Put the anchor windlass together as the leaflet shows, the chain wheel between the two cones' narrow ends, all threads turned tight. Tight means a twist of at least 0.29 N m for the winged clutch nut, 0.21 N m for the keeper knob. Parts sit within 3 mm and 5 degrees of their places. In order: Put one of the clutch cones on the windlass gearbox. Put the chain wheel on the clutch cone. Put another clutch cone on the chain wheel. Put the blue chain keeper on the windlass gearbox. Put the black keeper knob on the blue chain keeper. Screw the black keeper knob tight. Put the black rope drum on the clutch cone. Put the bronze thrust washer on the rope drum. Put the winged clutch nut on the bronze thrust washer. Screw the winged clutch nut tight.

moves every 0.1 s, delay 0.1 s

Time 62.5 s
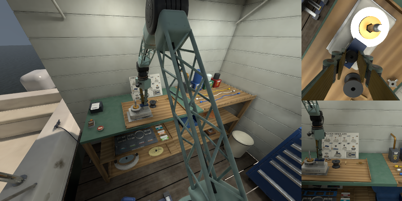C533 R485639453500600500433500574030e513487361

R500500500500540500500
R500500500500541500500
R500500500500541500500
R500500500500541500500
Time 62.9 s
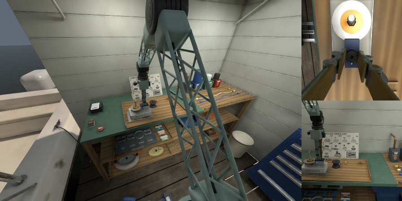C533 R485639453500600500489500599030e513487361

R500500500500540500500
R500500500500540500500
R500500500500541500500
R500500500500540500500
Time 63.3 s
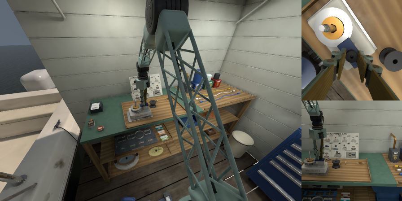C533 R485639453500600500549500587030e514487361

R500500500500535500500
R500500500500523500500
R500500500500512500511
hold
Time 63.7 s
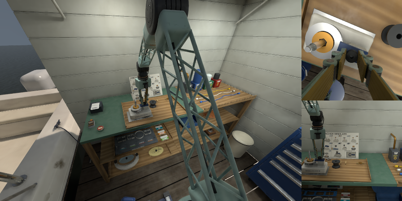C533 R485639453500600500585500553030e514487361

R500500500500501500500
hold
R500500500500492500500
R500500500500476500500
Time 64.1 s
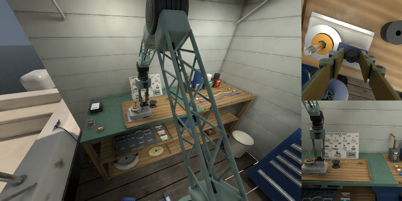C533 R485639453500600500587500549041e514487361

R500500500500464500500
R500500500500460500500
R500500500500460500500
R500500500500460500500
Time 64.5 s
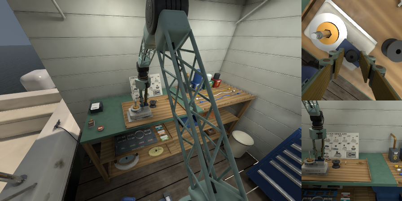C533 R485639453500600500555500583041e514487361

R500500500500460500500
R500500500500460500500
R500500500500460500500
R500500500500460500500
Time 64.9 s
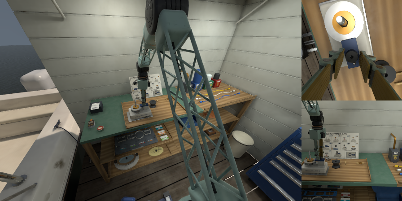C533 R485639453500600500497500600041e514487361

R500500500500460500500
R500500500500460500500
R500500500500460500500
R500500500500460500500
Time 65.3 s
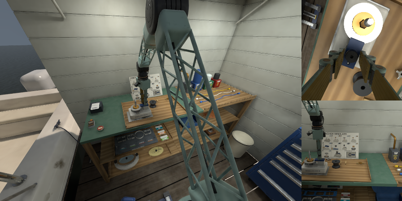C533 R485639453500600500439500580041e514487360

R500500500500460500500
R500500500500460500500
R500500500500460500500
R500500500500460500500
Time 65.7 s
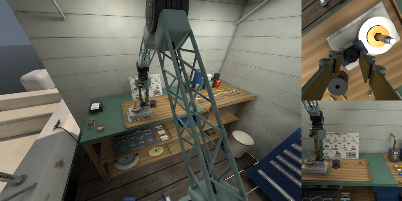C533 R485639453500600500405500530041e514487360

R500500500500461500500
R500500500500460500500
R500500500500460500500
R500500500500461500500
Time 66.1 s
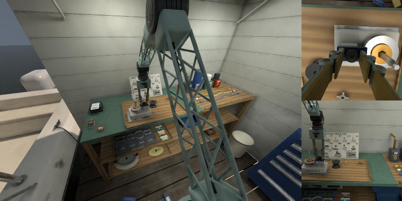C533 R485639453500600500405500469041e514487360

R500500500500460500500
R500500500500460499500
R500500500500460499500
R499500500500460500500
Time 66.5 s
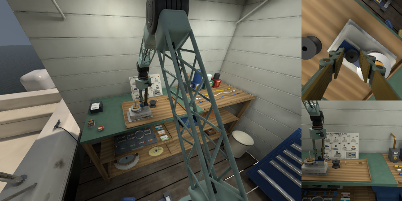C533 R485639453500600500440500420041e514487361

R500500500500460500500
R500500500500460500500
R500500500500460500500
R500500500500461500500
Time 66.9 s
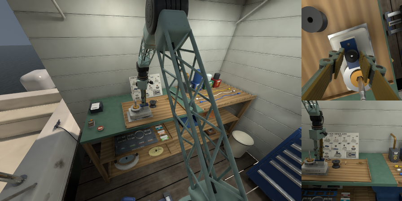C533 R485639453500600500498500400041e513487361

R500500500500460500500
R500500500500460500500
R500500500500460500500
R500500500500460500500
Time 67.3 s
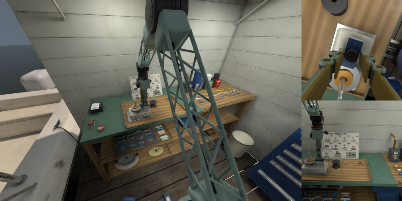C533 R485639453500600500556500417041e513487361

R500500500500460500500
R500500500500465500500
R500500500500476500500
R500500500500487500500
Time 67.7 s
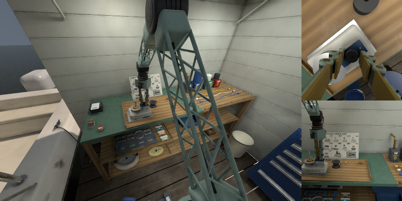C533 R485639453500600500592500462041e513487360

hold
hold
R500500500500500500476
hold
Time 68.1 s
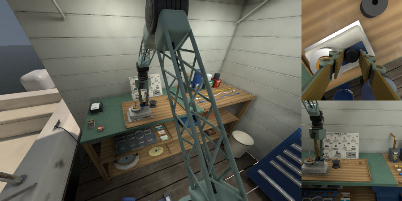C533 R485639453500600500596500473041e513487360

hold
hold
hold
hold
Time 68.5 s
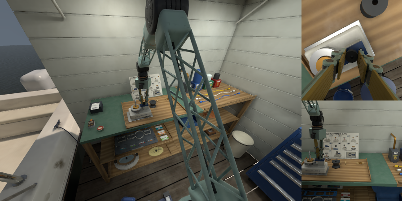C533 R485639453500600500596500473031e513487360

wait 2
R500500500500517500500
R500500500500534500500
R500500500500540500500
R500500500500540500500
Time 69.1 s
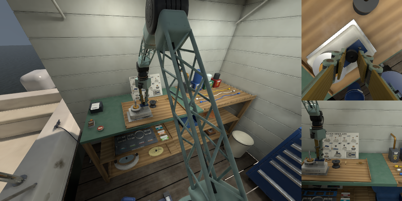C533 R485639453500600500586500450031e513487360

R500500500500540500500
R500500500500540500500
R500500500500540500500
R500500500500540500500
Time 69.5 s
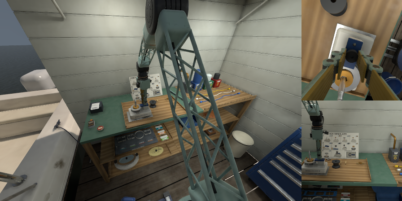C533 R485639453500600500541500409031e513487361

R500500500500540500500
R500500500500540500500
R500500500500540500500
R500500500500540500500
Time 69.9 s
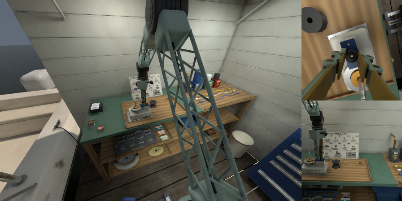C533 R485639453500600500481500402031e513487361

R500500500500540500500
R500500500500540500500
R500500500500540500500
R500500500500540500500
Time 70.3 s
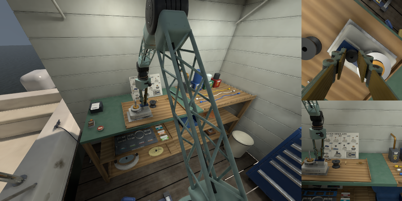C533 R485639453500600500428500431031e514487361

R500500500500540500500
R500500500500540500500
R500500500500540500500
R500500500500540500500
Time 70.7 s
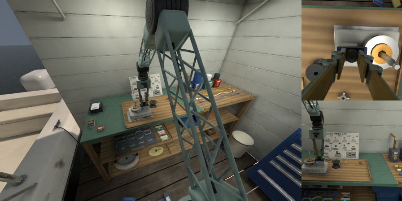C533 R485639453500600500401500485031e514487361

R500500500500540500500
R500500500500540500500
R500500500500540500500
R500500500500540500500
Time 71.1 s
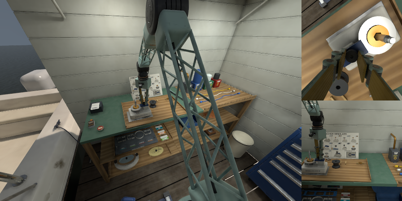C533 R485640453500600500411500545031e514487361

R500500500500540500500
R500500500500540500500
R500500500500540500500
R500500500500540500500
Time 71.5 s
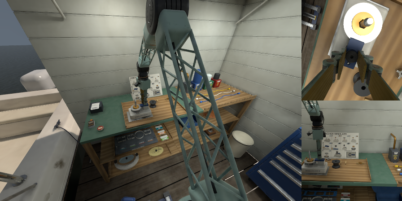C533 R485640453500600500454500589031e514487361

R500500500500540500500
R500500500500540500500
R500500500500540500500
R500500500500540500500
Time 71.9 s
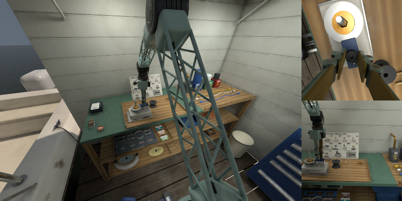C533 R485640453500600500513500599031e514487360

R500500500500540500500
R500500500499540500500
R500500500499538500500
R500500500500528500500
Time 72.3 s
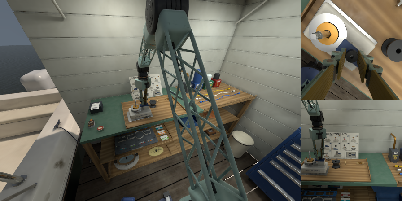C533 R485640453500600500568500573031e514487361

R500500500500517500510
R500500500500508500500
hold
hold
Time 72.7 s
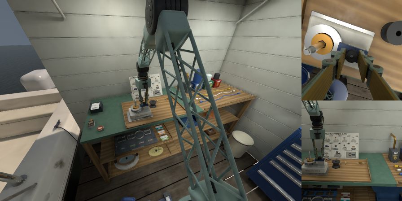C533 R485640453500600500587500549039e513487361

R500500500500498500500
R500500500500485500500
R500500500500469500500
R500500500500461500500
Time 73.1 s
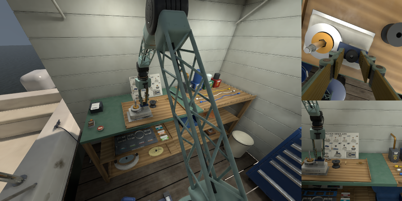C533 R485640453500600500582500557041e513487361

R500500500500459500500
R500500500500460500500
R500500500500460500500
R500500500500460500500
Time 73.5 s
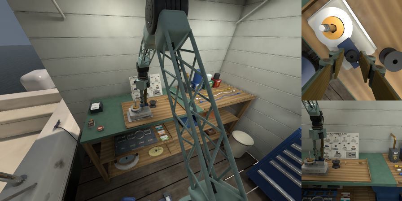C533 R485640453500600500534500594041e513487361

R500500500500460500500
R500500500500460500500
R500500500500460500500
R500500500500460500500
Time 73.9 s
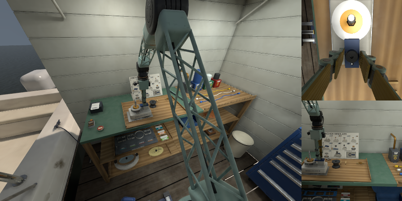C533 R485640453500600500474500596041e513487360

R500500500499460500500
R500500500499460500500
R500501501500460500500
R500500500500460500500
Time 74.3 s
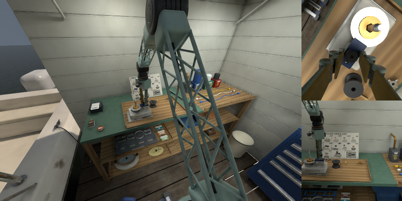C533 R485640453500600500423500563041e514487361

R500500500500460500500
R500500500500460500500
R500500500500460500500
R500500500500460500500
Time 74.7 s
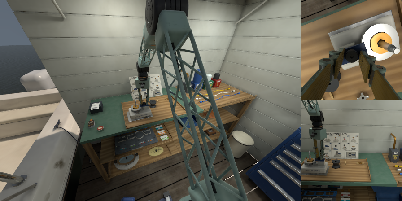C533 R485640453500600500400500507041e513487361

R500500500500460500500
R500500500500460500500
R500500500500460500500
R500500500500460500500
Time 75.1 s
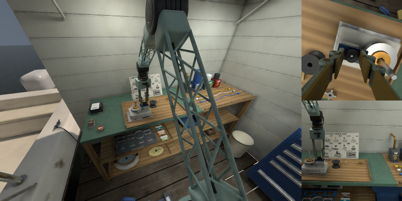C533 R485640453500600500415500448041e513487361

R500500500500460500500
R500500500500460500500
R500500500500460500500
R500500500500460500500
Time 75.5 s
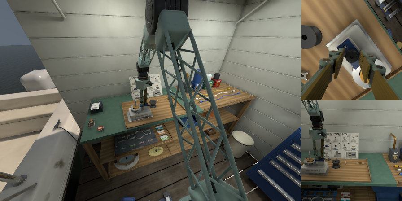C533 R485640453500600500461500408041e513487361

R500500500500460500500
R500500500500460500500
R500500500500461500500
R500500500500460500500
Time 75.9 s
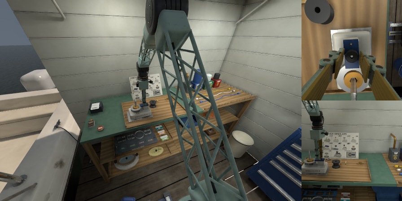C533 R485640453500600500522500402041e513487361

R500500500500460500500
R500500500500460500500
R500500500500460500500
R500500500500461500500
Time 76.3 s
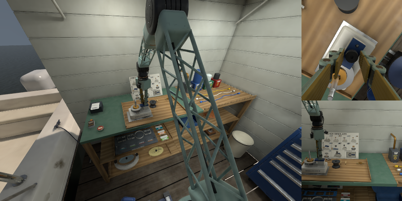C533 R485640453500600500574500433041e514487361

R500500500500470500500
R500500500500482500500
R500500500500492500500
R500500500500498500500
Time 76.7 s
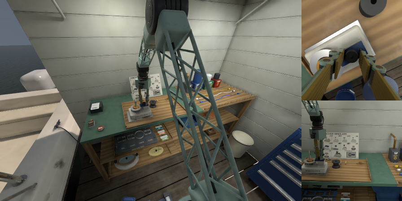C533 R485640453500600500596500472041e513487361

hold
R500500500500500500476
hold
hold
hold
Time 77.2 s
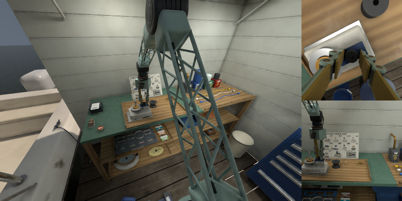C533 R485640453500600500597500474037e513487361

hold
hold
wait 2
R500500500500517500500
R500500500500534500500
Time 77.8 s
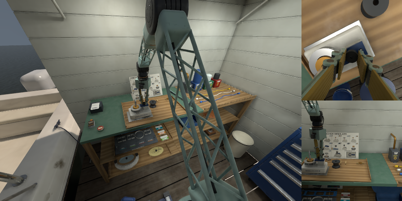C533 R485640453500600500597500474030e513487361

R500500500500540500500
R500500500500540500500
R500500500500541500500
R499500500500541500500
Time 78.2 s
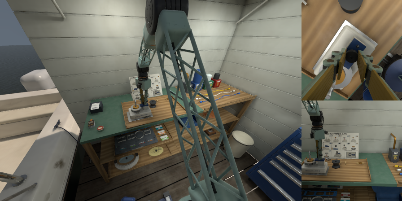C533 R485640453500600500568500427030e513487361

R499500500500540500500
R500500500500540500500
R500500500500540500500
R500500500500540500500
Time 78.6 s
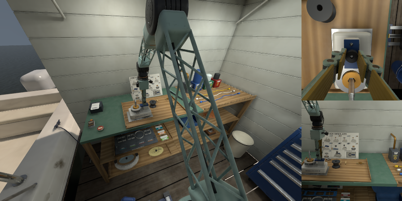C533 R485640453500600500512500401030e513487361

R499500500500540500500
R499500500500540500500
R499500500500540500500
R500500500500540500500
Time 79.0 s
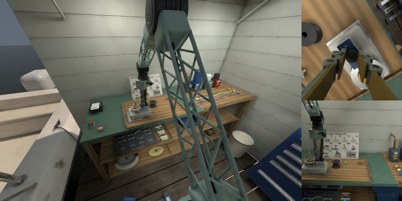C533 R485640453500600500453500412030e513487361

R500500500500540500500
R500500500500540500500
R499500500500540500500
R499500501500540500500
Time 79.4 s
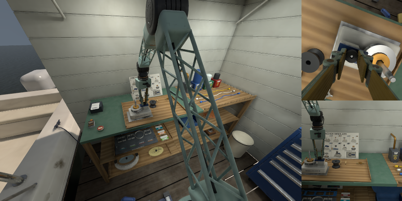C533 R485640453500600500410500456030e514487361

R500500501500540500500
R500500501500540500500
R500500500500540500500
R500500500500540499500
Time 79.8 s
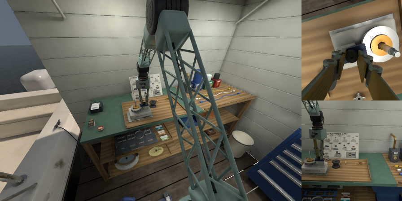C533 R485640453500600500401500515030e514487361

R500500500500540499500
R500500501500540500500
R500500501500540500500
R500500501500541500500
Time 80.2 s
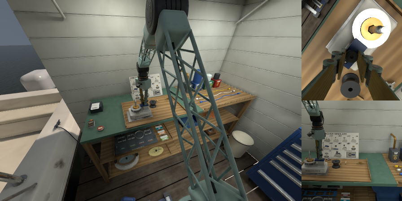C533 R485640453500600500428500570030e514487361

R500500500500540500500
R500500500500540500500
R500500500500540500500
R500500500500540500500
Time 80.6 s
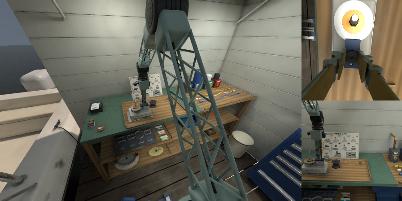C533 R485640453500600500482500598030e514487361

R500500500500540500500
R500500500500540500500
R500500500500540500500
R500500500500540500500
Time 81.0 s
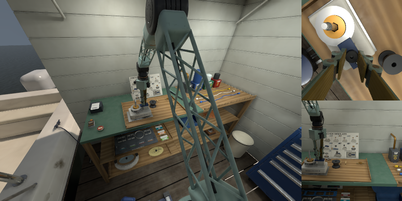C533 R485640453500600500542500591030e513487361

R500500500500539500500
R500500500500529500500
R500500500500517500511
R500500500500508500500
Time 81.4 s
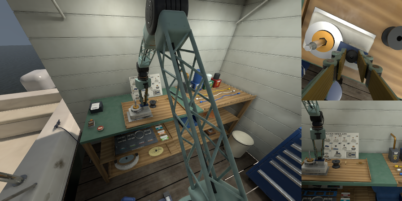C533 R485640453500600500583500555030e513487361

hold
hold
R500500500500498500500
R500500500500485500500
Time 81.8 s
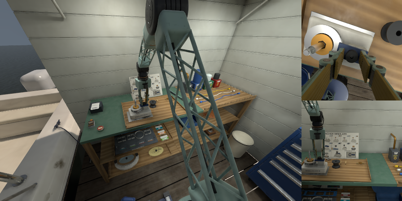C533 R485640453500600500587500549041e513487361

R500500500500469500500
R500500500500461500500
R500500500500460500500
R500500500500460500500
